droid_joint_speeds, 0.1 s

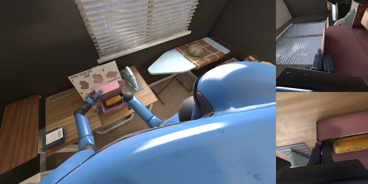R joints -19 -3 102 -9 -73 18, 505 -105 68, 47 1 -88, -2 100 0, 9. L joints 8 10 70 101 -73 -28, 582 72 206, 44 -89 13, 31 1 -95, 7. Torso joints 710. Base. Camera 90 -30 861, 46 -23 -86, -44 -90 0

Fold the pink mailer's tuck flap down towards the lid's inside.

[0.00, 0.00, 0.00, 0.00, 0.00, 0.00, 1.00, 0.01, -0.16, 0.53, -0.46, 0.13, 1.12, 0.57, 0.000, 0.000, 0.000, 0.00]
